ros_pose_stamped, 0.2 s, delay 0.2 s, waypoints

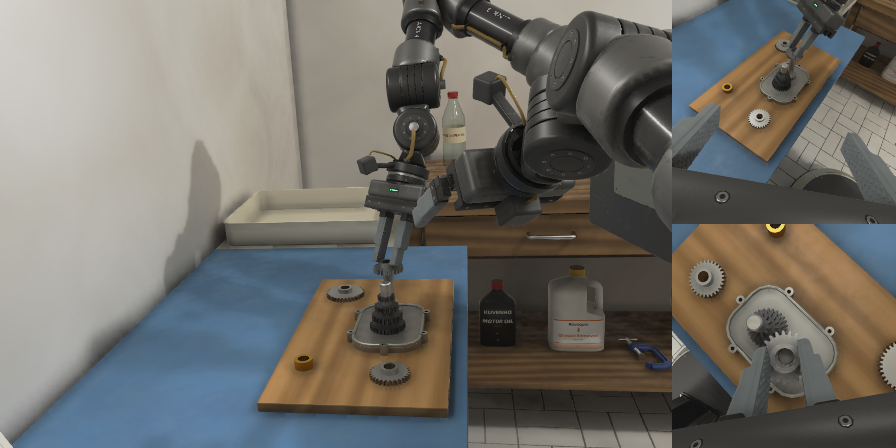R 408 -306 134, 35 27 -90, 61 -79 0, 25. L 383 22 294, 12 -82 -56, -99 -11 -6, 110. Camera 641 731 511, -14 -95 -28, -98 17 -8
right_pose: {position: {x: 0.4080, y: -0.3059, z: 0.1340}, orientation: {x: -0.922, y: -0.312, z: -0.216, w: 0.074}}
right_gripper: {position: 0.0251}
left_pose: {position: {x: 0.3830, y: 0.0218, z: 0.2945}, orientation: {x: 0.647, y: -0.602, z: 0.367, w: 0.292}}
left_gripper: {position: 0.1100}

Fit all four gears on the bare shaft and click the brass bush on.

right_pose: {position: {x: 0.4085, y: -0.3057, z: 0.1110}, orientation: {x: -0.922, y: -0.313, z: -0.216, w: 0.074}}
right_gripper: {position: 0.0000}
left_pose: {position: {x: 0.3829, y: 0.0221, z: 0.2945}, orientation: {x: 0.647, y: -0.602, z: 0.367, w: 0.292}}
